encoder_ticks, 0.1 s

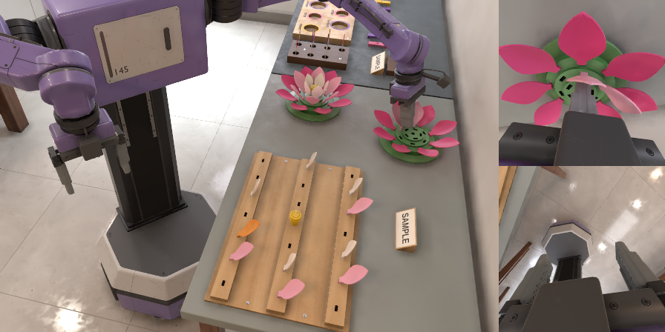R joints 152 48 41 119 -28 -92 77, 421 -212 234, 0 0 -100, 0 -100 0, 94. L joints 82 93 87 92 -72 -77 -143, 458 591 57, 23 7 -97, -27 96 0, 0. Torso joints 697. Base. Camera 1067 -276 840, -61 37 -70, 51 86 1
3774,2591,2515,3399,1729,1000,2925,94,2979,3110,3038,3090,1231,1172,419,0,697,0,0,2048

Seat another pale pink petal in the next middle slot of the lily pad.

3774,2591,2515,3399,1729,1000,2925,94,2977,3108,3035,3085,1230,1178,415,0,697,0,0,2048
